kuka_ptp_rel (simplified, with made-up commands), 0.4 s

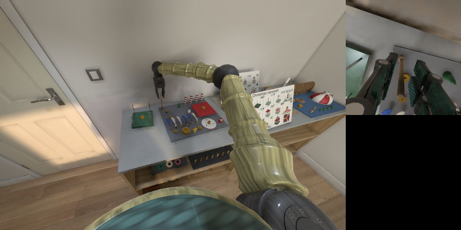R joints 100 30 71 65 104 82 -143, 952 -226 949, -1 -1 -100, -7 -100 1, 30. Torso joints 634. Base. Head -21 42. Camera 129 -30 1488, 69 -26 -68, -35 -94 0

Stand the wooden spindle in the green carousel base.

GRIP(7.4)
